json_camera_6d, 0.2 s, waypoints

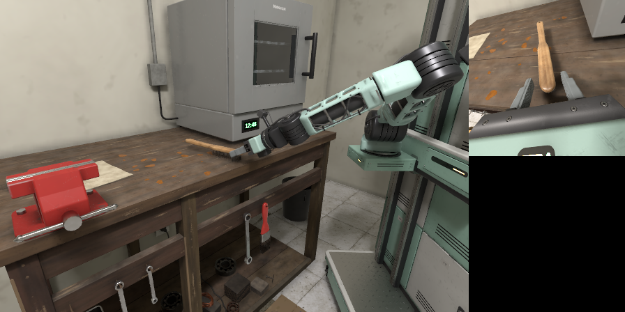R 15 -17 886, -72 28 63, 57 -28 77, 54. Camera 1090, 0 -94 -33
{"arm": {"position": [0.015, -0.017, 0.886], "rotation": [-0.391, -0.919, -0.041, 0.569, -0.276, 0.775], "gripper": 0.054}}

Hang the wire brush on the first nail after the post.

{"arm": {"position": [0.011, -0.022, 0.887], "rotation": [-0.391, -0.919, -0.041, 0.569, -0.276, 0.775], "gripper": 0.054}}
